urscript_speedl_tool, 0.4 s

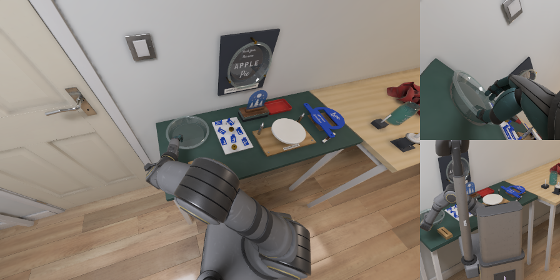R -139 587 407, 13 82 56, 19 -57 80, 32, tips 13 18 105, 20 62 106, 5 62 105. Base. Camera 1460, 0 80 60, 100 0 0

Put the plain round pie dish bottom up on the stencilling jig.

speedl(in_tool([0.002, -0.014, 0.080, 0.00, -0.02, -0.01]), a=5)
rq_move(154)
set_thumb([0.000, 0.000, 0.000])
set_index([0.000, 0.000, 0.000])
set_middle([0.000, 0.000, 0.000])
set_base([0.000, 0.000, 0.000])
